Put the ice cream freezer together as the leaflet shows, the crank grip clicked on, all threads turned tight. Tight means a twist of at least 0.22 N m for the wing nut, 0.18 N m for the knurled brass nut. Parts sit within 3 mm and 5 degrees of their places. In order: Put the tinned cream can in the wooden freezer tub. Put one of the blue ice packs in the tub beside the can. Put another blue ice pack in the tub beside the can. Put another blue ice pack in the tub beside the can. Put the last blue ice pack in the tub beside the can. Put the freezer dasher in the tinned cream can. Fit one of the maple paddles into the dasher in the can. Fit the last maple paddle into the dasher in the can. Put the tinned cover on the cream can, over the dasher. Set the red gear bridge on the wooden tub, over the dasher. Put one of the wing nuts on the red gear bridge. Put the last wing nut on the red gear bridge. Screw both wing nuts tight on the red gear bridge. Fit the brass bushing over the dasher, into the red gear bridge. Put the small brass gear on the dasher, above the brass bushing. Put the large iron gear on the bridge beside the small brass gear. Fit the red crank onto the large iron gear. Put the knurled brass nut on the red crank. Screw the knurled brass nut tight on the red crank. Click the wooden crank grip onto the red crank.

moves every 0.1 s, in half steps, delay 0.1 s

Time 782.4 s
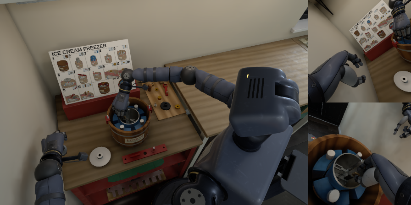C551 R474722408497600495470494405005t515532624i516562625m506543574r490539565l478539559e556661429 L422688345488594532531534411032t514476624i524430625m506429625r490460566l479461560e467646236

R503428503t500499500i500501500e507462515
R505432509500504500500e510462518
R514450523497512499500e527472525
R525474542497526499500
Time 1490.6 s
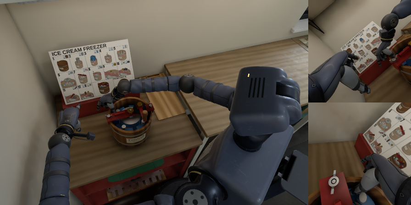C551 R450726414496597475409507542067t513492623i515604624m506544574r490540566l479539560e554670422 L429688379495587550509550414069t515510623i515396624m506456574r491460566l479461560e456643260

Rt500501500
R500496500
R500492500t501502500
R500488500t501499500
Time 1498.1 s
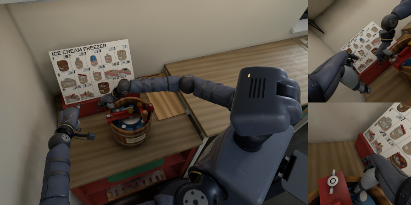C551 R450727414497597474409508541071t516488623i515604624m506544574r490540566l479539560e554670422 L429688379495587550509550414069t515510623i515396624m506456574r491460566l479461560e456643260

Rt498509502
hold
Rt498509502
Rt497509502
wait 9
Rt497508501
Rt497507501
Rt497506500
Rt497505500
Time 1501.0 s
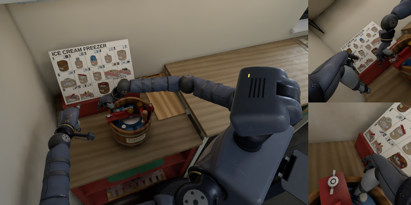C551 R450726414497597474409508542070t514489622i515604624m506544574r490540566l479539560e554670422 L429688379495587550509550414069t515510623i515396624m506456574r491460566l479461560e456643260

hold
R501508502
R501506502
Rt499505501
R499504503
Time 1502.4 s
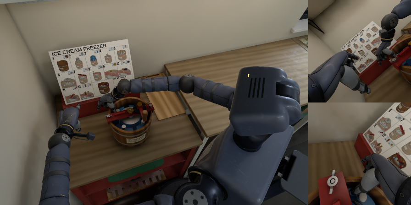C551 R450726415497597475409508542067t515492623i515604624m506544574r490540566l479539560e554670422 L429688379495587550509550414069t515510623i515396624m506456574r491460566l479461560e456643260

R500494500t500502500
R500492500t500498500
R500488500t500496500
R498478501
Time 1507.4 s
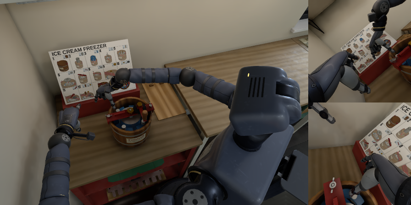C551 R450709416499597476409509539069t514490624i515604624m506544574r490540566l479539560e554661426 L429688379495587550509550414069t515510623i515396624m506456574r491460566l479461560e456643260

R551488512514474480500
R553488512514474480500
R553488512514474480500
R553488512514474478500
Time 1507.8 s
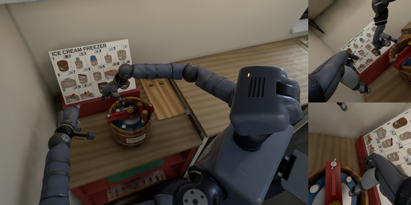C551 R463706419517598489404519522069t514490624i515604624m506544574r490540566l479539560e558657431 L429688379495587550509550414069t515510623i515396624m506456574r491460566l479461560e456643260

R553488512514474478500
R553488512514474480500
R552490510514476480500
R547490509513478481500
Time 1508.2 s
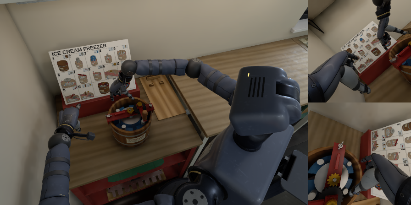C551 R474704422531595503405531508069t514490624i515604624m506544574r490540566l479539560e560654433 L429688379495587550509550414069t515510623i515396624m506456574r491460566l479461560e456643260

R541490507511480484500
R525496506
R509498501503496497500
R500500500
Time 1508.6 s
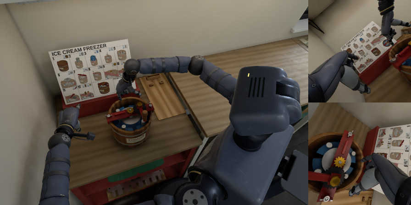C551 R483702424540591515409540498069t514490624i515604624m506544574r490540566l479539560e563652435 L429688379495587550509550414069t515510623i515396624m506456574r491460566l479461560e456643260

hold
hold
hold
hold
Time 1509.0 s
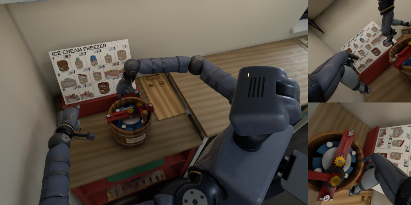C551 R483702424540590515409541498069t514490624i515604624m506544574r490540566l479539560e563651435 L429688379495587550509550414069t515510623i515396624m506456574r491460566l479461560e456643260

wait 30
R500502500
R499514496
R496530493500502500500e494508496
R496538495
R499538498
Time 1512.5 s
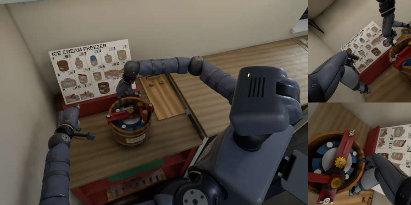C551 R482705423540590515409541499069t514490624i515604624m506544574r490540566l479539560e562652435 L429688379495587550509550414069t515510623i515396624m506456574r491460566l479461560e456643260

R500538500
R500538500
R501536502
R501530504
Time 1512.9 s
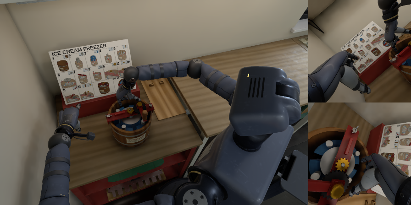C551 R482713423540590515409541499069t514490624i515604624m506544574r490540566l479539560e562656434 L429688379495587550509550414069t515510623i515396624m506456574r491460566l479461560e456643260

R499522503
R499516503
R501510502
R500508500
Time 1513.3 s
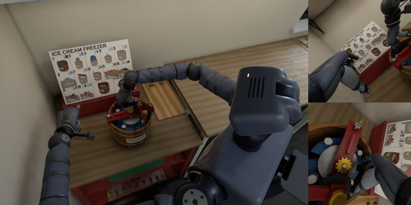C551 R482719424540590515409541499069t514490624i515604624m506544574r490540566l479539560e562659433 L429688379495587550509550414069t515510623i515396624m506456574r491460566l479461560e456643260

R500506500
R502508499
R502508499499500498500
Ri501501500
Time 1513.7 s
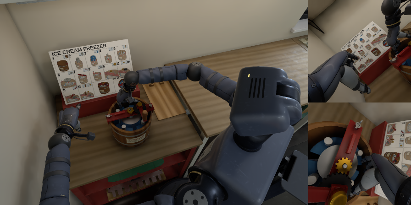C551 R481719423539591515408540499069t514490624i514603624m506544574r490540566l479539560e562660433 L429688379495587550509550414069t515510623i515396624m506456574r491460566l479461560e456643260

hold
R502508499
R503508497i502502499
hold
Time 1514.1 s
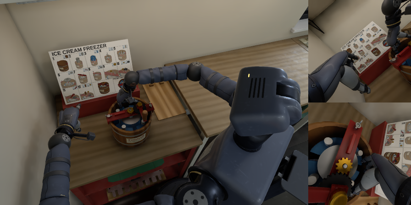C551 R481719423539591515408540499069t514490623i514602625m506544574r490540566l479539560e562660433 L429688379495587550509550414069t515510623i515396624m506456574r491460566l479461560e456643260

R503506497i503503499
R503506497
R505506496i503504499
Ri503505499
hold
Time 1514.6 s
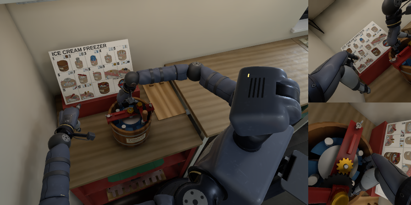C551 R482719423539591515408540499069t514490623i514602625m506544574r490540566l479539560e563660433 L429688379495587550509550414069t515510623i515396624m506456574r491460566l479461560e456643260

Ri503504499
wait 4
Ri503503499
hold
Ri503503499
hold
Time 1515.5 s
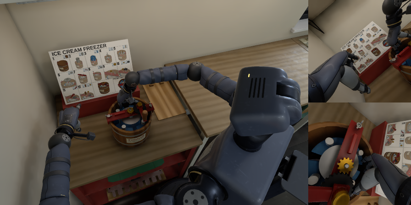C551 R482719423539591515408540499069t514490623i515603624m506544574r490540566l479539560e563660433 L429688379495587550509550414069t515510623i515396624m506456574r491460566l479461560e456643260

hold
hold
hold
hold
Ri501505498
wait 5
Ri500505498
hold
hold
hold
hold
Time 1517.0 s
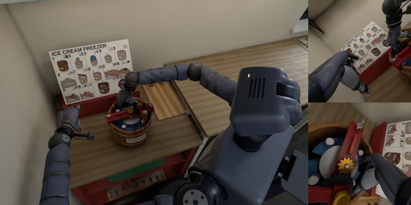C551 R482719422539591515408540499069t514489623i515604624m506544574r490540566l479539560e563660433 L429688379495587550509550414069t515510623i515396624m506456574r491460566l479461560e456643260

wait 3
R501504502
hold
R500502500
R502500499
R503498501
R501496502i500504498
R501494502
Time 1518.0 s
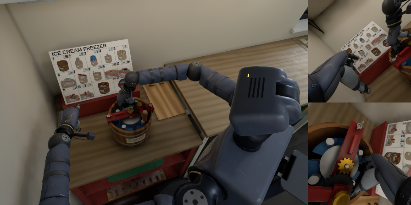C551 R482719422540590515409541499070t514489623i516605624m506544574r490540566l479539560e562660433 L429688379495587550509550414069t515510623i515396624m506456574r491460566l479461560e456643260

R500492500i499501500
R500488500i499500500
R500484500
R498476501
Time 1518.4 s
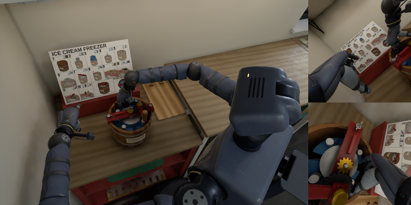C551 R482717423540590515409541499070t515489623i515605624m506544574r490540566l479539560e562659433 L429688379495587550509550414069t515510623i515396624m506456574r491460566l479461560e456643260

R498470501
R500466500
R502466499e499476504
R501464502
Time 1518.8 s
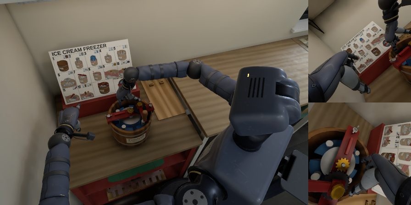C551 R482712423540590515409541499070t515489623i515604624m506544574r490540566l479539560e562656434 L429688379495587550509550414069t515510623i515396624m506456574r491460566l479461560e456643260

R501466502
R500468500
R500470500
R499480498
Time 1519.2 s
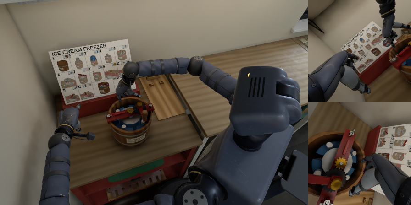C551 R482704423540590515409541499070t515489623i515604624m506544574r490540566l479539560e562652434 L429688379495587550509550414069t515510623i515396624m506456574r491460566l479461560e456643260

hold
hold
hold
hold
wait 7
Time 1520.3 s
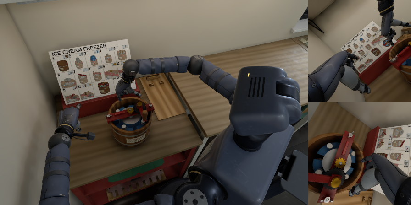C551 R482702423540590515409541499070t515489623i515604624m506544574r490540566l479539560e562651434 L429688379495587550509550414069t515510623i515396624m506456574r491460566l479461560e456643260

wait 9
R482504498496496506500
R462508494490494514500
R451512491487492519500
R446512491486490520500
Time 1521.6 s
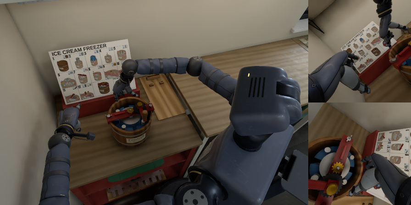C551 R476703422534593511406535494070t515489623i515604624m506544574r490540566l479539560e561652433 L429688379495587550509550414069t515510623i515396624m506456574r491460566l479461560e456643260

R444512491486490520500
R444512491487490519500
R446514489488492521500
R446512491486492522500
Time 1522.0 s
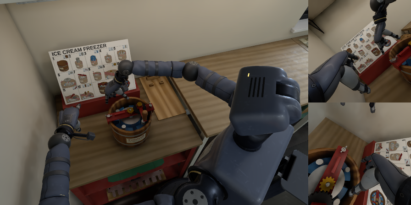C551 R462706419518598503403518484070t515489623i515604624m506544574r490540566l479539560e555658428 L429688379495587550509550414069t515510623i515396624m506456574r491460566l479461560e456643260

R451512493487492519500
R460510494491494516500
R477506495494496508500
hold
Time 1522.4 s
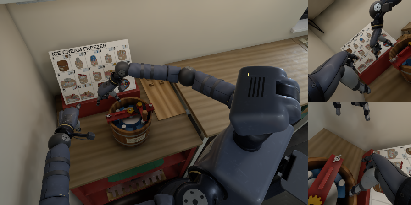C551 R454709418508600496403507478070t515489623i515604624m506544574r490540566l479539560e552660424 L429688379495587550509550414069t515510623i515396624m506456574r491460566l479461560e456643260

hold
hold
hold
hold
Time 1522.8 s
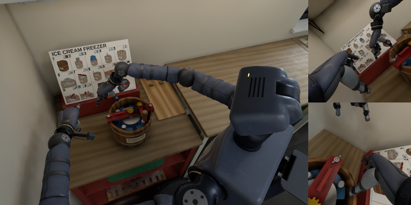C551 R453708418508600496403506478070t515489623i515604624m506544574r490540566l479539560e551661424 L429688379495587550509550414069t515510623i515396624m506456574r491460566l479461560e456643260

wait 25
R525494506503502497500 L507504527492500496500
R551488514508504491500 L513510559483498493500
R578484524511508488500e556484553 L520512590476498491500e488434614
R594482529512510485500e565478556 L523514606472498491500e499432640
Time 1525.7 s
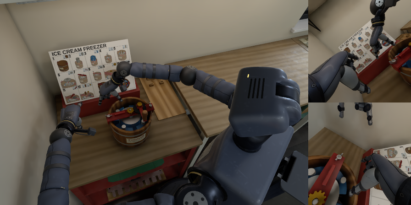C551 R458707419511599499403510480070t515489623i515604624m506544574r490540566l479539560e556660428 L430690384498589545511545411069t515510623i515396624m506456574r491460566l479461560e454639268

R601482529511510484500e568478551 L528518607467496490500e513444650
R600480527511508482500 L534524600467494490500e525466648
R599478526513508481500 L547534590466494488500e536482638
R599480526513508481500 L560540579468494487500e542496625
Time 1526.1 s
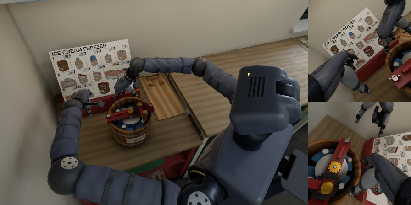C551 R479703425521597506403522488070t515489623i515604624m506544574r490540566l479539560e570656439 L437694406504597523516522404069t515510623i515396624m506456574r491460566l479461560e456628298

R598480528510508480500 L573546566470494487500e543512608
R596482529508508480500 L579550552472494486500e538530587
R577482522508506485500 L567544536477496489500e532532563
R556486515506504487500 L548532524483498493500e525528544
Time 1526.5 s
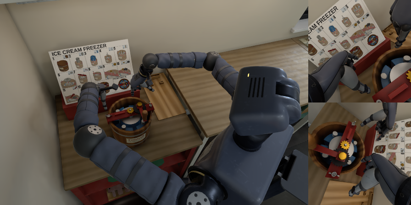C551 R503698432536592513407536497070t515489623i515604624m506544574r490540566l479539560e586651446 L454705421515599498521495402069t515510623i515396624m506456574r491460566l479461560e467633325

R529494505 L525516511491498497500e512520523
R509498501 L507506502e504504507
Le500498500
hold
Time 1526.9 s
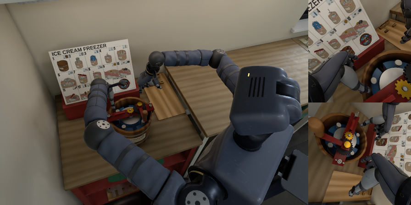C551 R509697433540591514409540499070t515489623i515604624m506544574r490540566l479539560e589650447 L459709422518598492522488403069t515510623i515396624m506456574r491460566l479461560e469635328

hold
hold
hold
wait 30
L500516500
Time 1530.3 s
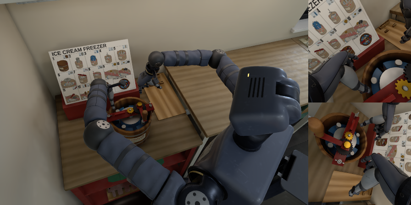C551 R509697433540591514409541499070t515489623i515604624m506544574r490540566l479539560e589650447 L459709423518598492522489403069t515510623i515396624m506456574r491460566l479461560e469635328

L497532499
L499540498
L498538501
L500540500
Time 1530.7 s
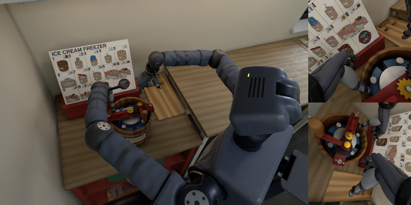C551 R509697433540591514409541499070t515489623i515604624m506544574r490540566l479539560e589650447 L458715422518598492522488403069t515510623i515396624m506456574r491460566l479461560e469640329

L500538500
L503534501
L501530502
L501524502
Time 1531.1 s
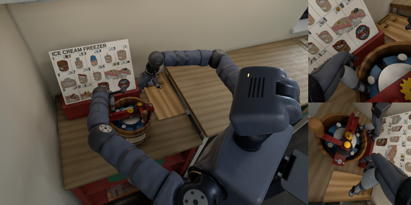C551 R509697433540591514409541499070t515489623i515604624m506544574r490540566l479539560e589650447 L459722423518598492522488403069t515510623i515396624m506456574r491460566l479461560e470644330

L501518502
L500510500
L500508500
L502508499
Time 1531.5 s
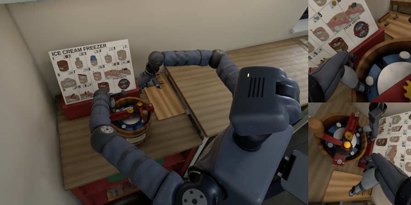C551 R509697433540591514409541499070t515489623i515604624m506544574r490540566l479539560e589650447 L459726423518598492522488403069t515510623i515396624m506456574r491460566l479461560e471648331

L502508499
hold
hold
hold
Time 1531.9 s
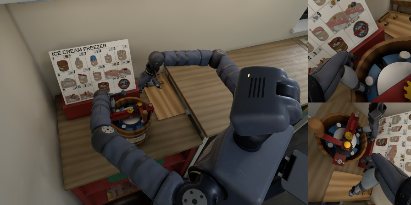C551 R509697433540591514409540499070t515489623i515604624m506544574r490540566l479539560e589650447 L459727423518598492522488403069t515511623i515396624m506456574r491460566l479461560e471648331

L502506499
Lt500499500
L504506501t501497500
L504506501503500501500t501495501
L504506501e499492498
hold
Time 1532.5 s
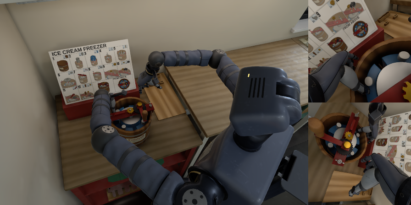C551 R509697433540591514409540499070t515489623i515604624m506544574r490540566l479539560e589650447 L459727423517598492522488403070t514511622i515396624m506456574r491460566l479461560e471648331

Lt503495501
hold
hold
Lt504496501
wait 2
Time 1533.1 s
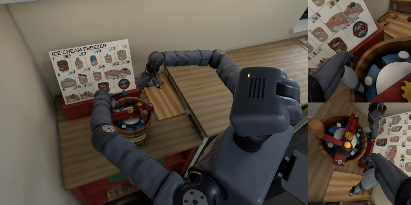C551 R509697433540591514409540499070t515489623i515604624m506544574r490540566l479539560e589650447 L459727423517598492522488403069t514510623i515396624m506456574r491460566l479461560e471647331

Lt504496501
Lt504496501
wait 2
L503506501
Lt504496501
L503504501
hold
Lt503497501
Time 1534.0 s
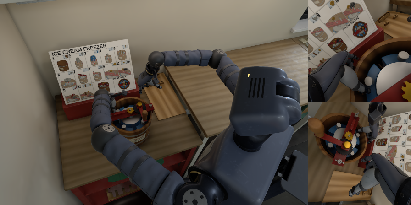C551 R509697433540591514409541499070t515489623i515604624m506544574r490540566l479539560e589650447 L460727423517598492522488403068t516510623i515396624m506456574r491460566l479461560e471647331

L500502500
hold
L500500500t502497501
Lt501497501
L500498500
L500494500
L500492500t500498500
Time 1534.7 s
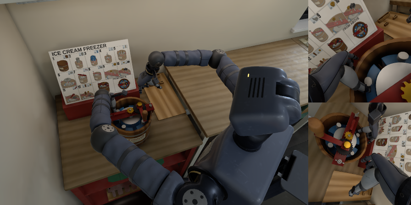C551 R509697433540591514409541499070t515489623i515604624m506544574r490540566l479539560e589650447 L460726423517598492522489403067t517508623i515396624m506456574r491460566l479461560e471647331

L497488499t499498500
L497480497t499499500
L497472497t499502500
L497466497t499504500
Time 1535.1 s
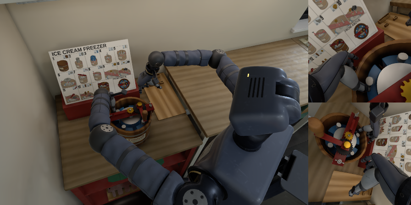C551 R509697433540591514409541499070t515489623i515604624m506544574r490540566l479539560e589650447 L459723423517598493522489403065t516506624i515396624m506456574r491460566l479461560e470644330

L497464497
L497466499t499502500
L500464500
L502466499
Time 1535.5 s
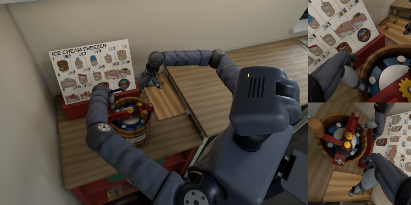C551 R509697433540591514409541499070t515489623i515604624m506544574r490540566l479539560e589650447 L458715423517598493522489403069t515511624i515396624m506456574r491460566l479461560e469639328

L500466500e499476498
L499474498e500480500
L500486500e501488497
hold
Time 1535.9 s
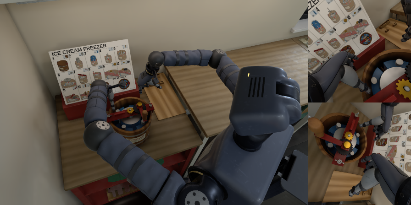C551 R509697433540591514409541499070t515489623i515604624m506544574r490540566l479539560e589650447 L458709422517598493522489403069t515511624i515396624m506456574r491460566l479461560e468635328

L500500500
hold
L500508500
L500522500
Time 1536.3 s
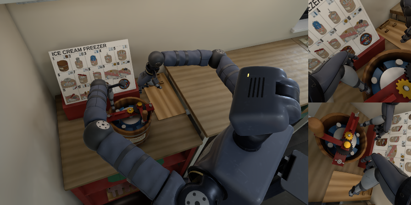C551 R509697433540591514409541499070t515489623i515604624m506544574r490540566l479539560e589650447 L458709423517598493522489403069t515511624i515396624m506456574r491460566l479461560e469635328

L500534500
L500538500499500498500
L500538500
L500540500
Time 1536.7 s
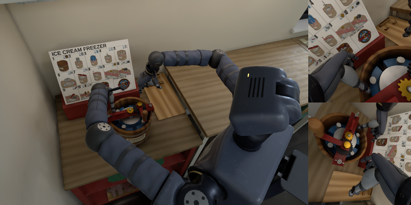C551 R509697433540591514409541499070t515489623i515604624m506544574r490540566l479539560e589650447 L458716423518598492522489403069t515511624i515396624m506456574r491460566l479461560e469640328

L500538500
L503532501
L501526502
L501520502
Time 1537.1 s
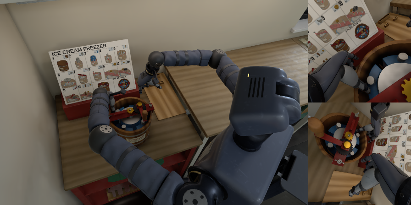C551 R509697433540591514409541499070t515489623i515604624m506544574r490540566l479539560e589650447 L459724423518598492522489403069t515511624i515396624m506456574r491460566l479461560e470646330

L500514500
L500510500
L500508500e504498507
L500510500e504500507
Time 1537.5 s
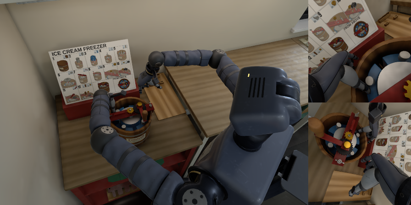C551 R509697433540591514409540499070t515489623i515604624m506544574r490540566l479539560e589650447 L459727423518598493522489403070t515511623i515396624m506456574r491460566l479461560e471648330

Le501504504
L499508498
L499508498t500497501
hold
L502508499t500496501
